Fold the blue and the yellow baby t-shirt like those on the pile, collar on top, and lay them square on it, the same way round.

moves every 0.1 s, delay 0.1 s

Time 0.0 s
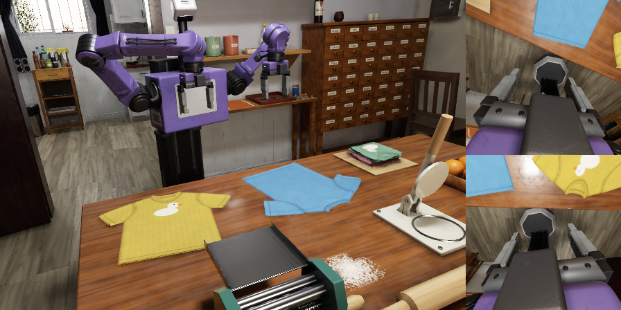C521 R466565530500600500417500444094e382510532 L539562565500600500417500444094e552509648

hold
B500500504
B500500514
B500500528
R501500501 L501500501 B500500543
B500500556
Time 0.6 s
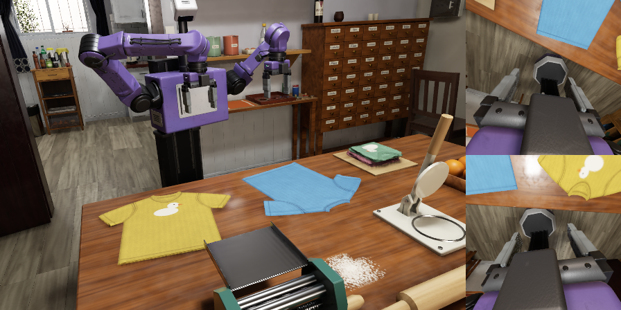C521 R471565532500600500420500440094e386510530 L542562570500600500420500440094e552509652

R502500501 L501500502 B500500567
L501500502 B500500574
B500500578
B500500580
B500500579
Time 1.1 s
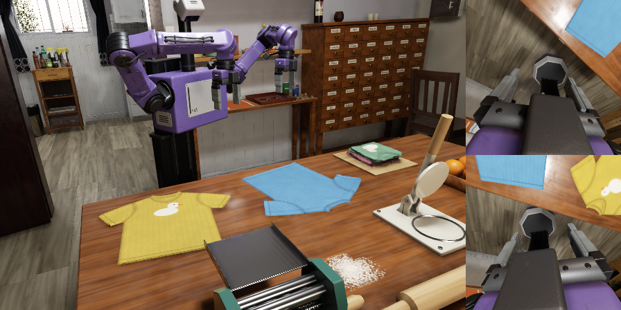C521 R495565543500600500437500422094e411510521 L555562598500600500437500422094e544509678

B500500576
B500500569
B500500561
B500500549
B500500536
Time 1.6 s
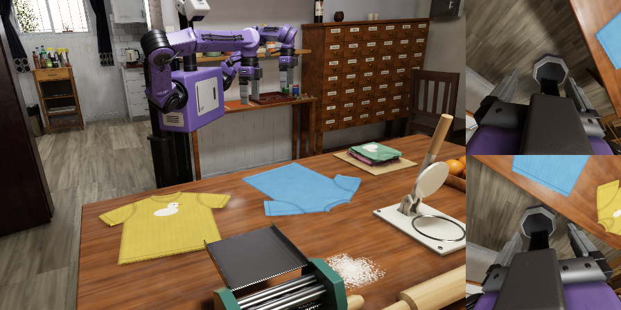C521 R514565558500600500457500410094e441510517 L560562625500600500457500410094e529509703

R499500499 B500500521
L499500498 B502500508
L499500497 B510500500
L500500497 B524500498
R502501498 B538500499
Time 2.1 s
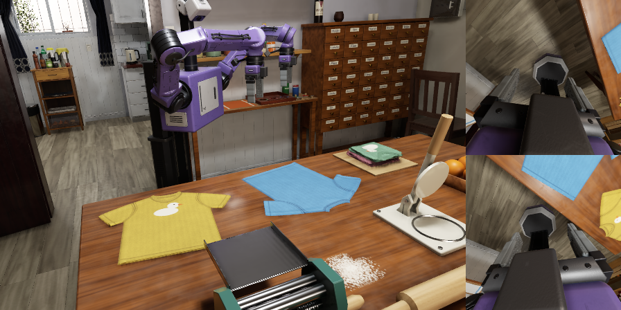C521 R520564563500600500463500407094e450510517 L561562633500600500463500407094e525509709

B550500500
B559500500
B565500500
B566500500
B564500500
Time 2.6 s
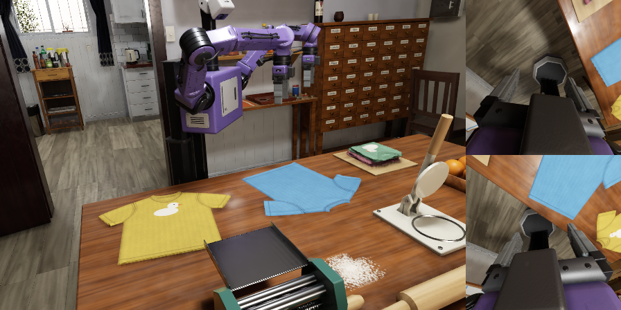C521 R544565553500600500463500407094e473510508 L585562623500600500463500407094e549509699

B558500500
B549500500
B537500500
B523500500
B509500499
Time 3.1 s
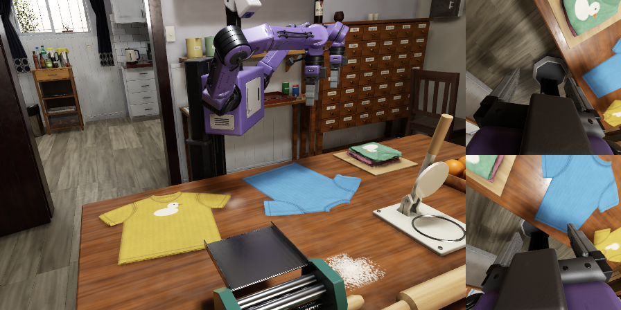C521 R571565542499600500463500407094e498510498 L612562612500600500463500407094e574509689

B501500493
B498500483
B499500470
B500500458
R500501498 L501500498 B501500447
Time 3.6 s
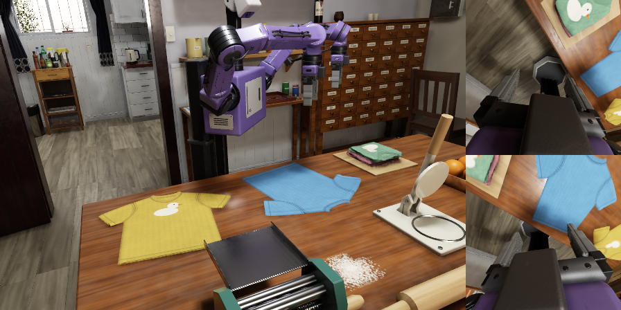C521 R568564539500600500459500409094e496510497 L612562608500600500459500409094e579509685

L500500498 B500500439
B500500431
R498499500 B500500425
B500500420
L500500499 B500500417
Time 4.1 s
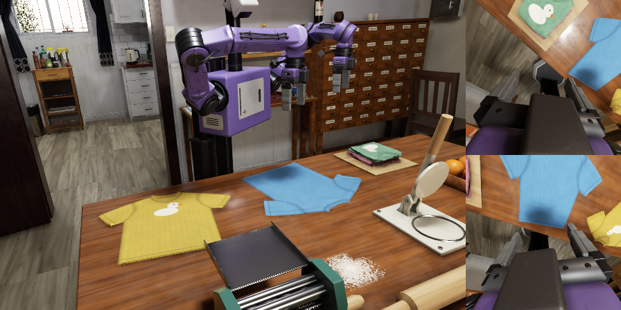C521 R547565522500600500438500421094e470510498 L607562578500600500438500421094e593509663

B500500415
B500500415
B500500417
B500500420
B500500425
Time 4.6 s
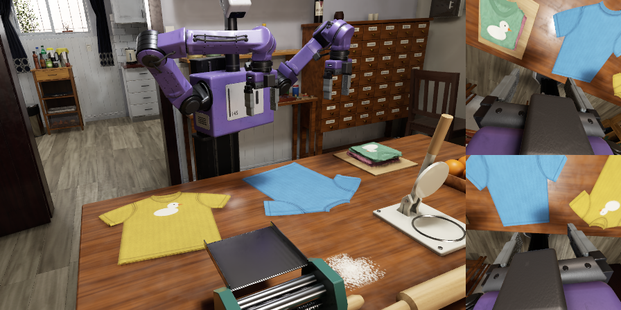C521 R522565511500600500420500441094e438510510 L594562548500600500420500440094e604509631

B500500432
B500500441
B500500450
L501500501 B500500460
B500500472
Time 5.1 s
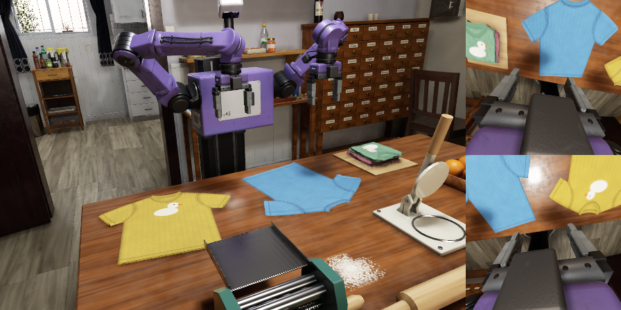C521 R496565506500600500408500462094e416510525 L575562525500600500408500462094e605509605

R501500500 B500500484
R502500500 L502500501
hold
hold
hold
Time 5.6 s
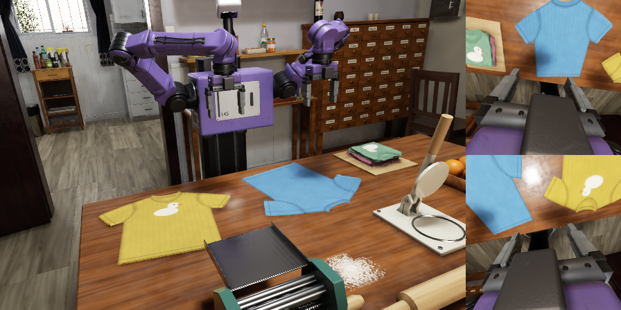C521 R492565506500600500406500466094e411510529 L572562522500600500406500466094e605509599

hold
R507501506500500500460 L503502499500500500460
R515503514500499500460 L507504498500499500460
R527507524500498500460 L513508497500498500460
R537510533500497500478 L518512496500497500474
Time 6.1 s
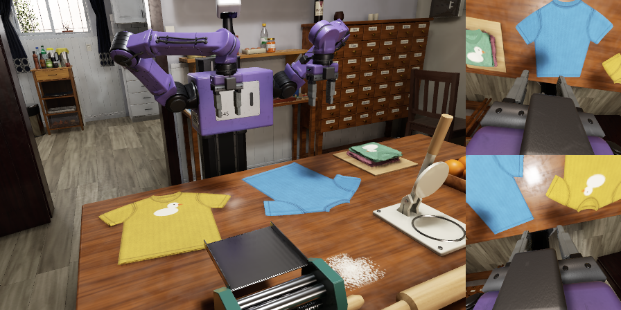C521 R494565507500600500406500466054e413510528 L572562522500600500406500465058e605509599

R544514540500497500500 L522516496500497500500
R549518544500496500500 L523520495500497500500
R551522545500496499500 L524524495500496500500
R551525545500496499500 L524527495500496500500
R549527543501496499500 L523529495500496500500e512516498
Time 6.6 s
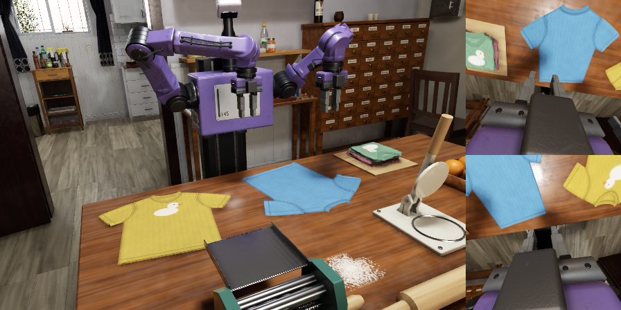C521 R512571522499600500408499461032e427507526 L581569520500600500408500461032e608512599

R547529542501496499500e554501498 L522532495500496500500e513517497
R545532540501496499500 L521534496500496500500
R543534538500496499500 L520536496500496500500
R540536535500496499500 L519537497500496500500
R538538533500496499500 L518538497500496500500
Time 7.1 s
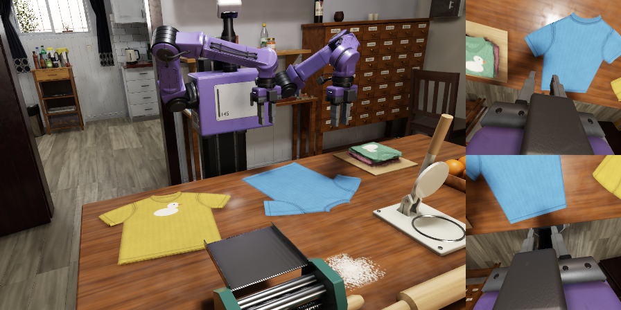C521 R529582537499600500410499457032e447508524 L589582518500600500410500456032e612518598

R536539530500496499500 L517540497500496499500e510517496
R534541528500496499500 L516541497499496499500
R532542526500496499500 L515543498499496499500
R529543524500496499500e543520507 L514544498500496500500
R527544522500496499500e540521508 L513545499500496500500
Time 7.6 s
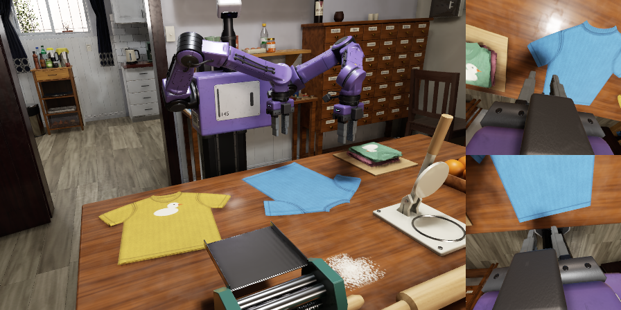C521 R542597548499600500412499452032e465513525 L595597516500600500413500452032e615524596

R525545519500496499500e538522508 L513545499500496500500
R523547517500496499500e536525508 L512547499
R521549515e534527507 L511549500
R518550512e531528507 L509550500
R515549509500499500500 L507549501500499500500
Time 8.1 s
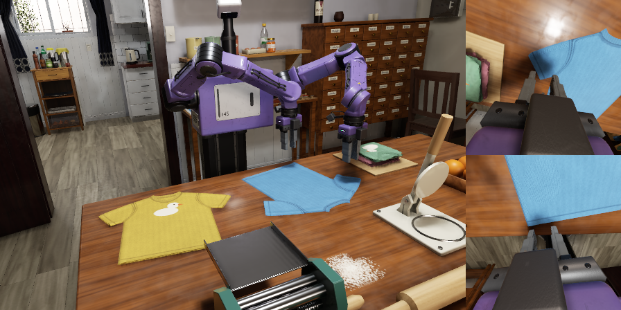C521 R552615555500600500415500448032e480522527 L600615516500600500415500448032e618530593

R511543507e521529501 L505543501
R508535505e515528497 L504535501
R505522503e508521495 L502522500
R502512502
L500504500499500500500
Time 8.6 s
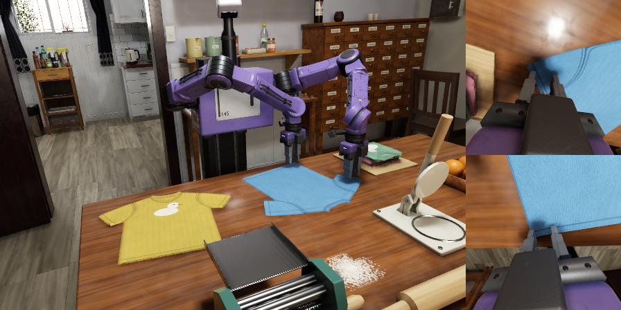C521 R556629557499600500415500447032e488532528 L602629516500600501415500447032e619536589

hold
hold
hold
hold
R500503500 L500503500
R501504501 L500506500
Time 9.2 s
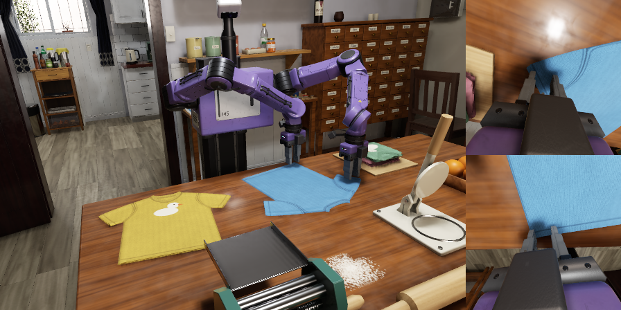C521 R556629557500600500415500447032e489534527 L602629516500600500415500447032e619537589

L500507500
R501501500 L499507500
R501500500 L499505500
R500500500 L499504500
R500501500 L500503500
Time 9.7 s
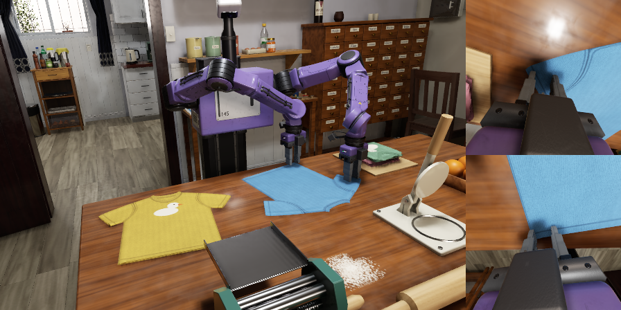C521 R556630557500600500415500448032e489534527 L602631516500600500415500447032e619537588

R500502500 L500504500
R500502500 L500504500
L500504500
R500501500 L500504500
R500502500
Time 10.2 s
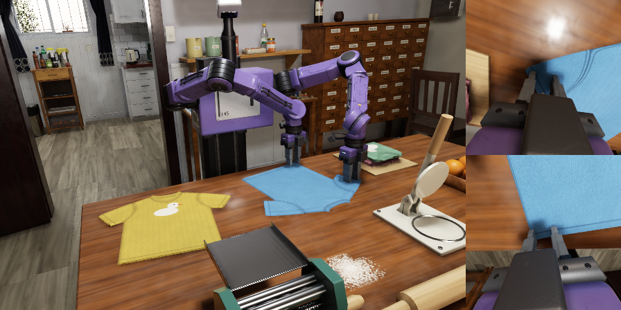C521 R556631557500600500415500448032e489535527 L602633516500600500415500447032e619538588

R500503500
R500503500 L500503500
hold
R500502499
hold
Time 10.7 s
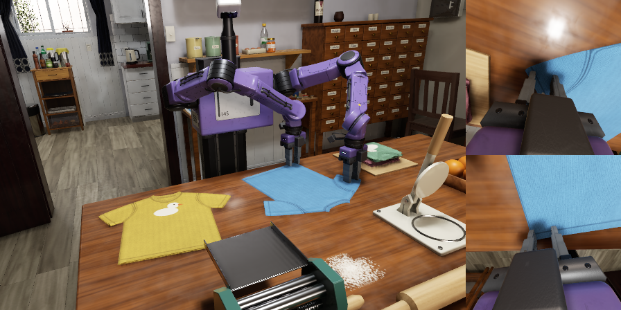C521 R556632558500600500415500447032e490535527 L602633516500600500415500447032e619538588

hold
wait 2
R500502500
R500504500
hold
R500502500
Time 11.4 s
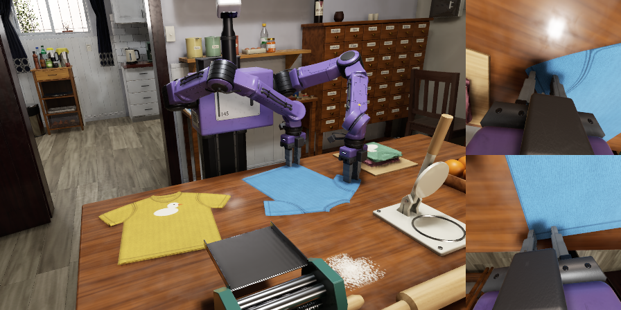C521 R556632557500600500415500447032e490535527 L602633516500600500415500447032e619538588

hold
hold
R500501500
R500502499
hold
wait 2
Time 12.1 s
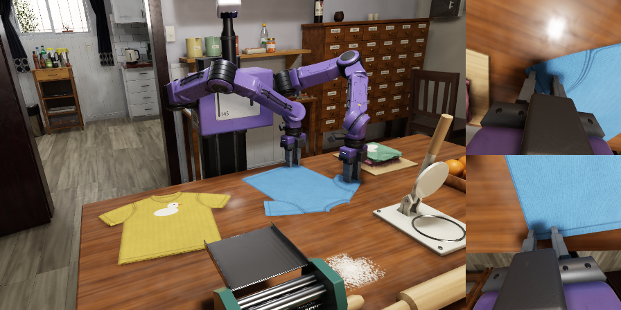C521 R556633557500600500415500448032e490536527 L602633516500600500415500447032e619538588

hold
R500502500
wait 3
R500503500
hold
hold
R500502500500500500490 L500503500500500500490
R500502500500500500490 L500503500500500500490
R500502500500500500490 L500503500500500500490
R500502499500500500490 L500503500500500500490
R501502499500500500492 L500503500500500501493
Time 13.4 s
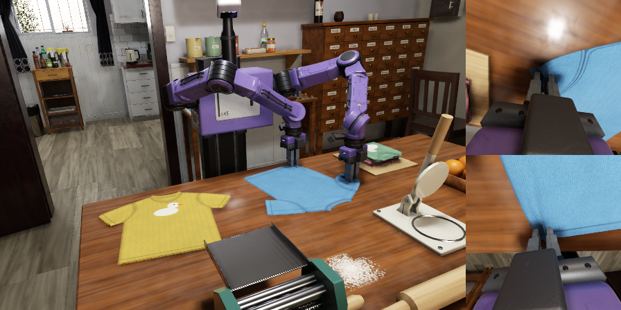C521 R556633558500600500415500448013e490536527 L602633516501600500415500447013e619538588

R501502499500500500494 L500503500500500501493
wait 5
R500503500
L501504500
R500502500
hold
hold
L500503500
hold
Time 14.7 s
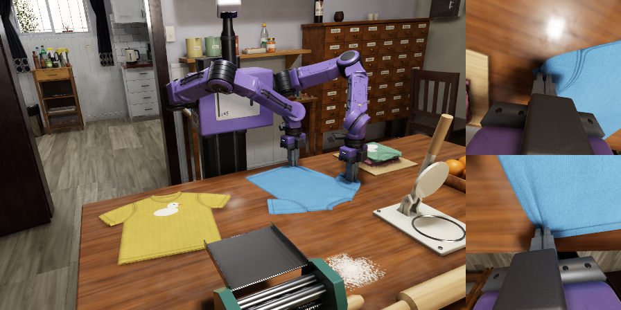C521 R556633557500600500415500448006e490536527 L602633516500600500415500447005e619538588

hold
hold
L501504500
hold
L501503500
hold
R500503500
hold
L500504500
R500502500
hold
L501503500
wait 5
L500504500
hold
R500503500
L501503500
hold
R500502500
hold
hold
L500504500
hold
L500503500
hold
R500503500
hold
L501504500
R500502500
L501503500
hold
hold
hold
L500504500
hold
R500503500 L500503500
hold
hold
R500502500 L501504500
hold
hold
hold
R500501500501500499500 L499499500501500499500
R500499499502500498500 L498493499502500498500
R499496499503500496500 L495485497503500496500
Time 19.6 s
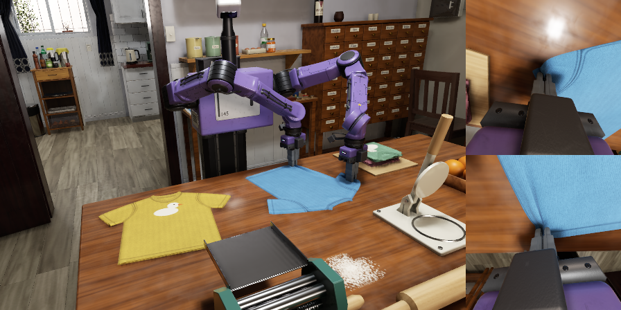C521 R556633557500600500415500448006e490536527 L602633516500600500415500447005e618538588

R498493499504500495500 L492477494504500494500
R497490498505500493500 L488472493505500493500
R496489498505500492500 L485470491505500492500e482481482
R497490497506500491500 L483472489506500491500
R496491497506500491500 L480475487506500491500
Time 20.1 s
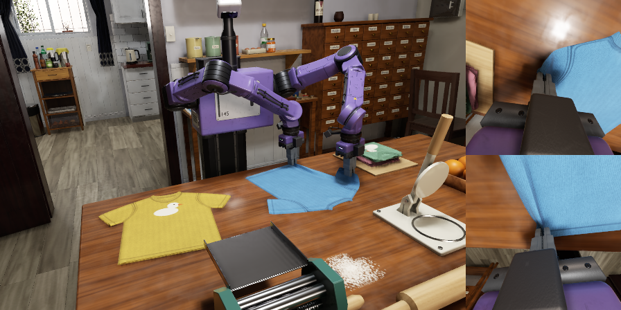C521 R555631557506600504415507448005e485535523 L599626515506600504415507448004e614532584

R495492497507500490500 L477478485507500490500
R494493497507500489500 L473480483507500489500
R493494496508500489500 L471482481507500488500
R493496496508500488500 L469486480508500488500e458493463
R493497496508500488500 L469491480508500488500e457499462
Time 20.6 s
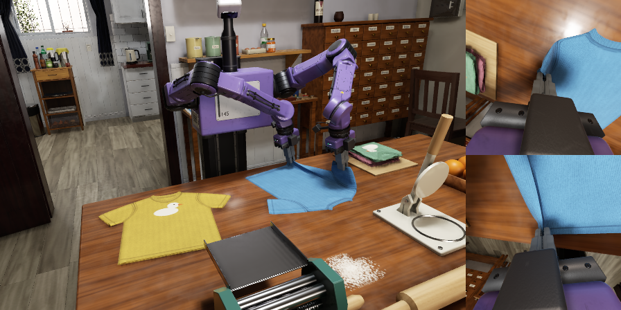C521 R554628556519598512417522449005e476535516 L592617510519598512417522449004e602525573

R493499496508500488500 L469497480508500488500e455505462
R494500496508500488500 L468503480508500488500e453511462
R493501496509500487500 L468508480508500487500e451516463
R493501496509500487500 L470512481508500487500
R494501496508500487500 L472515482508500487500
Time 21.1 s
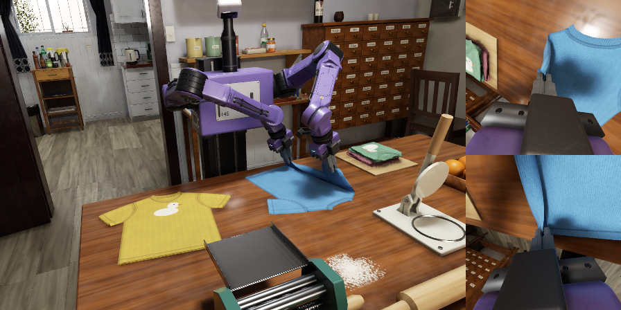C521 R551627554535591522423542452005e464539509 L579615502535591523423542452004e585527559

R495502497508500488500 L475519484507500488500
R495503497507500489500 L477522486506501489500
R496504498506500490500 L480525488506501490500
R496504498505500491500 L484526490505501491500
R497504499505500493500 L487525492504500493500
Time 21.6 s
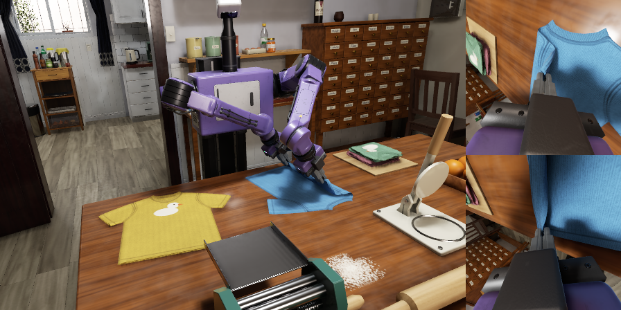C521 R549628553548583530430556457005e454546504 L570621496548582530430557457004e567538548

R498504499504500495500 L491520495503500495500
L494514497
R500501500501500498500
hold
R500500500
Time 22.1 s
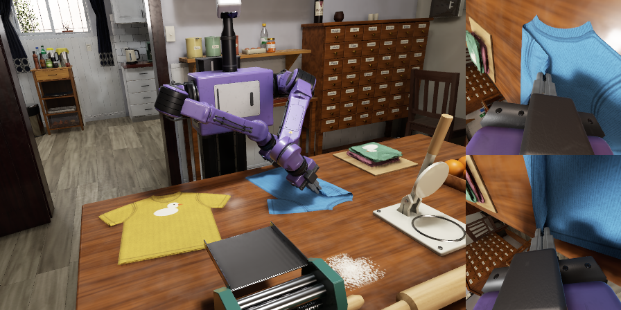C521 R548629553554577534434564460005e450550503 L565629494554577534435564460004e559548545

hold
hold
R497500499 L500499499500500499500
R495500497501500499500 L499498499501501498500
R493500496501500498500 L499497499501501497500
R492500496502500497500 L498497499502501497500
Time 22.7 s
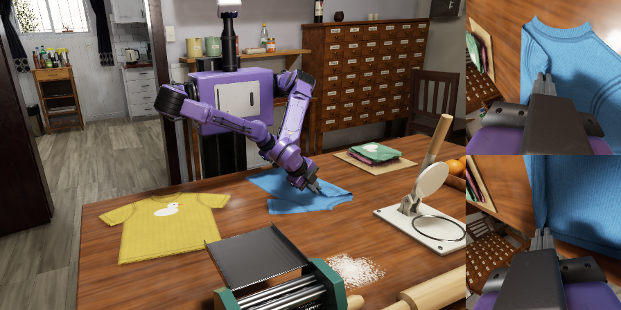C521 R548629552555576534435565460005e449550503 L565630493555576534435565460004e559549545

R494500497
R496500498 L499499499
hold
hold
hold
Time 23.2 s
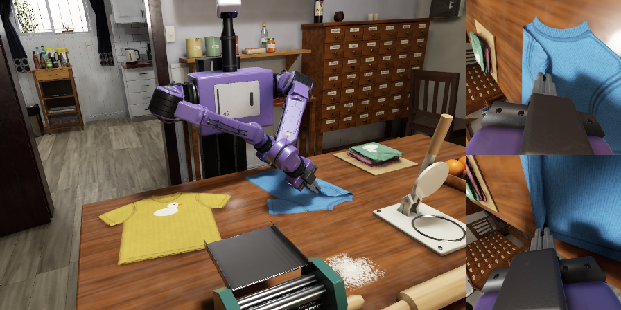C521 R546629551557574535437567461005e445551502 L565629493557574535437567461004e557550545

R496499497499500502515 L495499497499500501516
R491499494498500503500 L490498494498500503500
R484497490496500506500 L484497490496499506500
R479497487494500509500 L478495487494499508500e498499500
R476495485492500512500 L474493484492499512500e502495501
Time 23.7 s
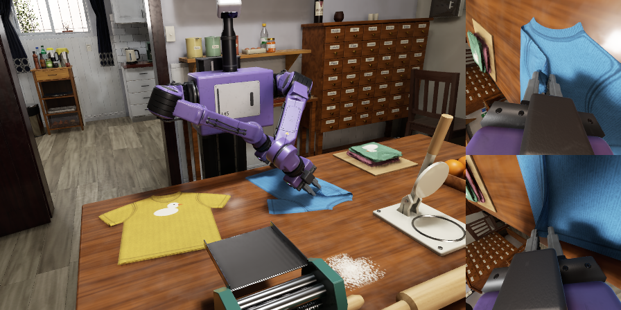C521 R544629550555576534435565460020e444550503 L563629492555576534435565460020e556550545

R475494483490500514500 L472491482490500514500e506490502
R474492484490500516500 L472488482489500516500
R475489484489500517500 L472486482489500517500
R476486485489500517500 L472483482489500517500
R477482486489500517500 L472481483489500517500
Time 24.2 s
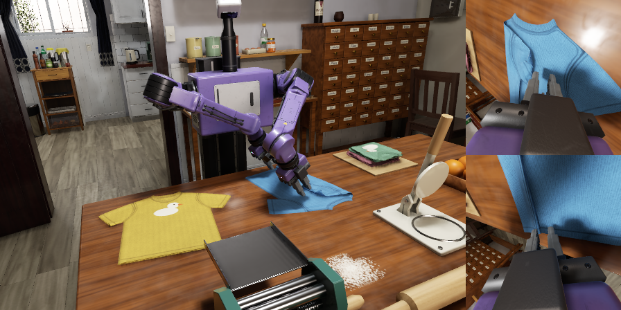C521 R534626544541588525425548454020e442539505 L553625486541588525426548453020e558547545

R477481486489500517500 L472481483489500517500
R477482485489500518500 L471482483489500517500
R475487484489500518500 L470488482489500517500
R473492483489500517500e507473515 L469494481490500516500
R472497482490500515500e505477513 L469500480490500515500
